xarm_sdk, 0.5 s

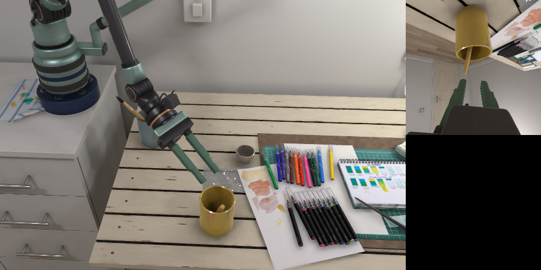R 364 433 918, 55 66 -51, -69 71 17, 26. Camera 868 447 1462, -75 -3 -66, -5 100 0
arm.set_servo_cartesian([363.8, 433.1, 917.5, 162.0, 57.6, -151.1])
arm.set_gripper_position(275)

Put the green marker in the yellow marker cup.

arm.set_servo_cartesian([338.2, 460.7, 938.9, 140.0, 39.4, -179.2])
